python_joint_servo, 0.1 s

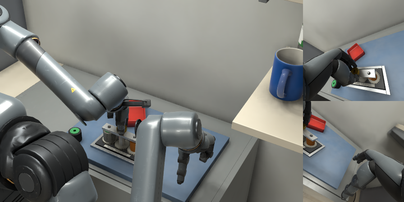R joints -13 31 6 141 25 -89 21, 435 -336 121, 0 0 -100, 100 -6 0, 96, tips 17 -13 122, 29 106 123, 6 107 125, -13 40 67. L joints 91 22 -94 106 58 -94 135, 496 -96 105, 1 -1 -100, -88 -47 0, 20, tips 16 -29 123, 25 -66 125, 6 -65 124, -13 -42 57. Torso joints 635. Camera -315 -601 885, 72 37 -59, 46 -89 1
right.servo_j([-0.226, 0.548, 0.108, 2.465, 0.437, -1.552, 0.359])
right.gripper.move(0.096)
right.move_thumb(0.017, -0.013, 0.122)
right.move_index(0.029, 0.106, 0.123)
right.move_middle(0.006, 0.107, 0.125)
right.move_ring(-0.013, 0.040, 0.067)
left.servo_j([1.583, 0.380, -1.648, 1.848, 1.013, -1.634, 2.351])
left.gripper.move(0.020)
left.move_thumb(0.016, -0.029, 0.123)
left.move_index(0.025, -0.066, 0.125)
left.move_middle(0.006, -0.065, 0.124)
left.move_ring(-0.013, -0.042, 0.057)
torso.move(0.635)

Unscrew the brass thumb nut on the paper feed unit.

right.servo_j([-0.220, 0.550, 0.111, 2.468, 0.443, -1.561, 0.361])
left.servo_j([1.574, 0.283, -1.592, 1.718, 1.146, -1.789, 2.541])
left.gripper.move(0.005)
left.move_thumb(0.020, -0.043, 0.119)
left.move_index(0.024, -0.056, 0.122)
left.move_middle(0.006, -0.060, 0.122)
left.move_ring(-0.013, -0.043, 0.056)
torso.move(0.632)
